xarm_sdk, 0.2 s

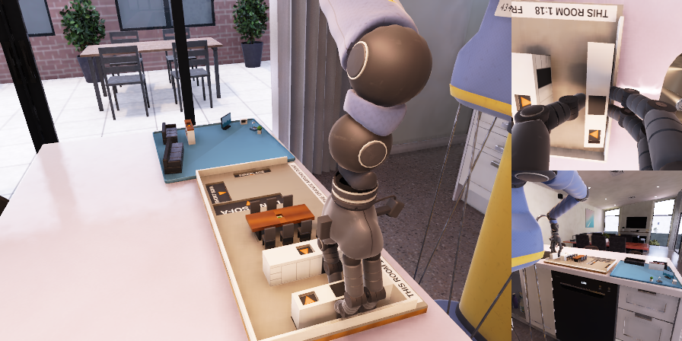R 740 287 73, -3 -6 -100, 1 100 -6, 27, tips 0 -25 176, 15 24 177, -15 24 178. Base. Camera 991 678 515, -25 -86 -45, -96 29 -3
arm.set_servo_cartesian([740.0, 286.7, 73.1, -176.4, -1.4, 179.5])
arm.set_gripper_position(151)
arm.move_thumb(0.0, -25.2, 175.7)
arm.move_index(15.2, 24.3, 177.4)
arm.move_middle(-15.2, 24.2, 177.7)
base.move(0.0, 0.0, 0.0)

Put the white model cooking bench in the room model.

arm.set_servo_cartesian([742.7, 288.9, 73.7, -176.4, -1.3, 179.5])
arm.set_gripper_position(67)
arm.move_thumb(0.0, -7.0, 169.1)
arm.move_index(15.2, 10.4, 172.6)
arm.move_middle(-15.2, 9.3, 172.7)
